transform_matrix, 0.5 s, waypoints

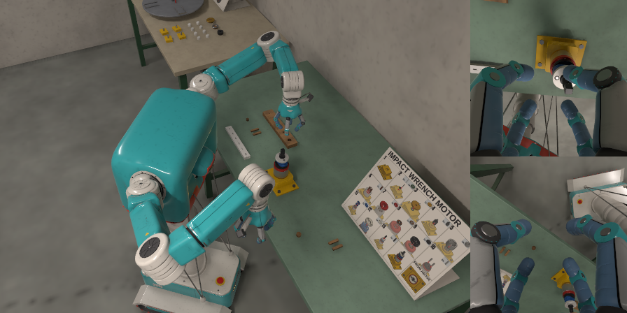R 397 -302 333, 0 0 -100, -56 83 0, 51, tips 0 -32 123, 33 0 123, 0 32 123, -33 0 123. L 396 225 249, 1 0 -100, 100 2 1, 44, tips 0 29 123, 29 0 123, 0 -29 123, -29 0 123. Base. Camera 539 -932 1329, -20 65 -73, 96 28 -2
right matrix: -0.828 -0.560 0.001 0.397 -0.560 0.828 0.003 -0.302 -0.002 0.002 -1.000 0.333; gripper: 0.051; thumb: 0.000 -0.032 0.123; index: 0.033 0.000 0.123; middle: 0.000 0.032 0.123; ring: -0.033 0.000 0.123
left matrix: -0.021 1.000 0.012 0.396 1.000 0.021 0.000 0.225 0.000 0.012 -1.000 0.249; gripper: 0.044; thumb: 0.000 0.029 0.123; index: 0.029 0.000 0.123; middle: 0.000 -0.029 0.123; ring: -0.029 0.000 0.123
base: 0.000 0.000 0.000

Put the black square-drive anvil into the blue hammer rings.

right matrix: -0.828 -0.560 0.002 0.397 -0.560 0.828 0.003 -0.302 -0.003 0.001 -1.000 0.333; index: 0.032 0.000 0.123; ring: -0.032 0.000 0.123
left matrix: -0.020 1.000 0.003 0.403 1.000 0.020 -0.003 0.287 -0.003 0.003 -1.000 0.271; gripper: 0.045; thumb: 0.000 0.029 0.122
